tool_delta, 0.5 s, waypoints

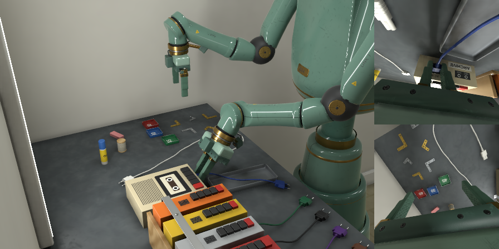R -41 573 1331, 0 100 0, 26 0 -97, 110. L 14 729 1027, -52 82 -24, 42 0 -91, 18. Base. Camera 1548, -1 48 88, 100 3 0

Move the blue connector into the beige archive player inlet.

R500500500 L502500492500500500531 B500499500
